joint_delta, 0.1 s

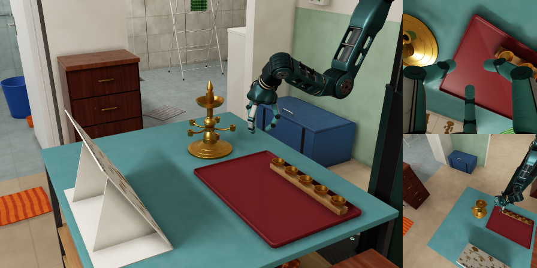R joints -23 20 99 -47 -110 -105, 487 83 142, 8 -3 -100, -34 94 -6, 52, tips 0 -34 152, 30 17 153, -30 17 153. Torso joints 793. Base. Camera 809 1338 677, -9 -91 -40, -99 11 -1

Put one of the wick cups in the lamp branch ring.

R438460483518502569499t500500501i500500500m500500500
